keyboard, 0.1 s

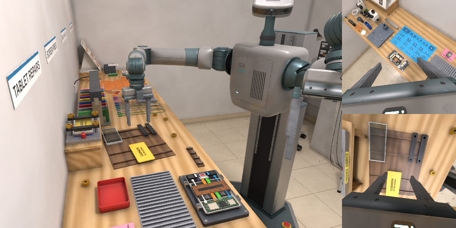R -147 487 1073, 1 100 1, 92 -1 39, 82. L 294 258 394, -19 88 -44, -91 0 41, 128. Base. Camera 1361, 0 39 92, 100 -1 0

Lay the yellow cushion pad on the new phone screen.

R> f11 s12
